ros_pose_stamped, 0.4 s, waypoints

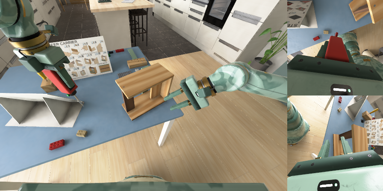R 382 -107 284, 3 74 -68, 54 55 63, 37. L 401 273 377, 1 -2 -100, -26 -96 2, 42. Base. Head 0 50. Camera 129 0 632, 64 0 -77, 0 -100 0
right_pose: {position: {x: 0.3819, y: -0.1067, z: 0.2836}, orientation: {x: -0.266, y: -0.876, z: -0.390, w: 0.100}}
right_gripper: {position: 0.0368}
left_pose: {position: {x: 0.4015, y: 0.2729, z: 0.3771}, orientation: {x: 0.991, y: -0.134, z: 0.006, w: 0.009}}
left_gripper: {position: 0.0418}
base: {forward: 0.0000, left: 0.0000, turn_left: 0.000}
head: {pan: -0.001, tilt: 0.874}

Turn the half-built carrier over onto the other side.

right_pose: {position: {x: 0.3920, y: -0.0567, z: 0.3336}, orientation: {x: -0.193, y: -0.774, z: -0.603, w: 0.020}}
left_pose: {position: {x: 0.4021, y: 0.2728, z: 0.3783}, orientation: {x: 0.991, y: -0.134, z: 0.006, w: 0.009}}
left_gripper: {position: 0.0318}
base: {forward: 0.0001, left: 0.0005, turn_left: 0.000}
